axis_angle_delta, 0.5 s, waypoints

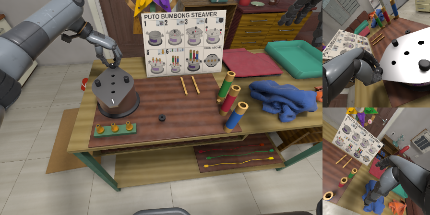R 495 -382 1162, 0 0 -100, 100 0 0, 96, tips 17 -13 122, 29 106 123, 6 107 125, -18 107 121. L 705 178 946, 1 0 -100, -10 99 0, 20, tips 17 -30 123, 26 -69 125, 6 -65 125, -14 -61 121. Camera 128 -5 1326, 63 -4 -77, -6 -100 0

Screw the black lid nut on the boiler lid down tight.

right position: -0.1 0.0 0.0; rotation: 0.85 -0.47 -0.25 0.1
left position: -0.1 0.0 0.0; rotation: 0.12 0.00 -0.99 3.3; gripper: 2.7; thumb: 0.0 0.3 0.0; index: 0.0 -0.4 0.0; middle: 0.0 -0.4 0.0; ring: 0.0 -0.3 0.0
